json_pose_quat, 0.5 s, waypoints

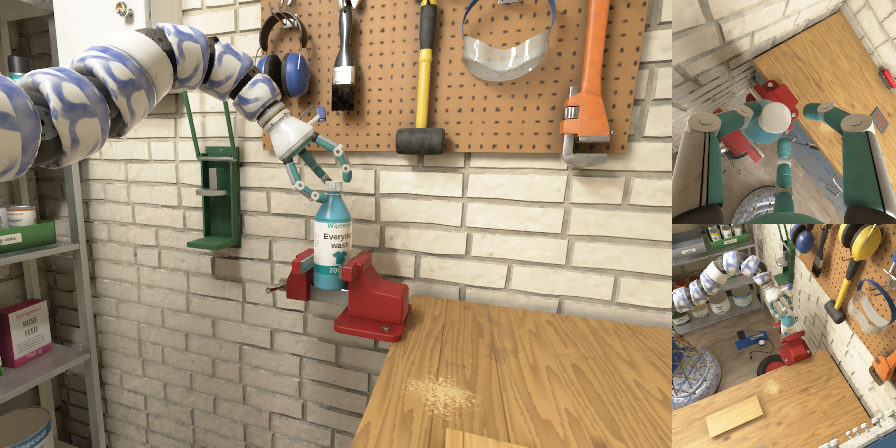R 855 247 1128, 63 -22 -74, -33 -95 0, 52, tips 0 -37 147, 29 17 146, -28 16 147. Camera 559 -383 1171, 43 89 -17, 90 -43 2
{"arm": {"position": [0.855, 0.247, 1.128], "rotation": [0.060, 0.921, -0.154, 0.353], "gripper": 0.052, "thumb": [0.000, -0.037, 0.147], "index": [0.029, 0.017, 0.146], "middle": [-0.028, 0.016, 0.147]}}

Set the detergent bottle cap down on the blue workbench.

{"arm": {"position": [0.856, 0.247, 1.129], "rotation": [0.061, 0.921, -0.155, 0.353], "gripper": 0.041, "thumb": [0.000, -0.038, 0.147], "index": [0.022, 0.012, 0.146], "middle": [-0.020, 0.011, 0.147]}}
